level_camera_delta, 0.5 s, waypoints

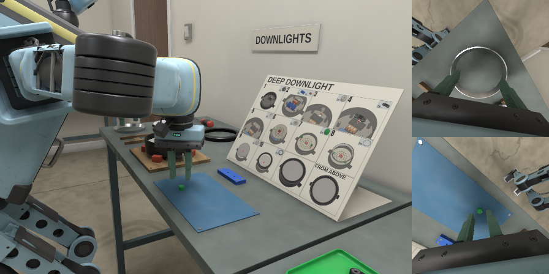R -60 290 676, 0 100 0, -99 0 16, 27. L -335 295 1274, -1 100 0, 36 0 93, 88. Base. Camera 335, 0 28 96, 100 -1 0

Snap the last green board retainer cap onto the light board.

R502525500 L500500500 B500500500
